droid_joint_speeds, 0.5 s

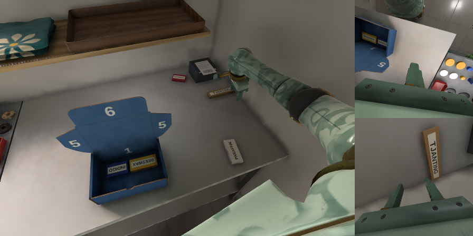R joints 47 46 -34 57 68 -96 133, 530 -553 70, 7 -28 -96, 96 -24 14, 56. L joints 54 52 -35 112 128 -137 90, 452 283 255, 4 -15 -99, 13 98 -15, 0. Torso joints 332. Base. Camera 136 -36 622, 55 -29 -78, -47 -88 0

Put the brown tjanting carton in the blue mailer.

[-0.02, 0.01, 0.00, 0.04, 0.01, -0.01, 0.02, 0.49, -0.01, 0.01, 0.01, 0.01, 0.00, 0.00, 0.00, 1.00, 0.000, 0.055, -0.066, 0.184]
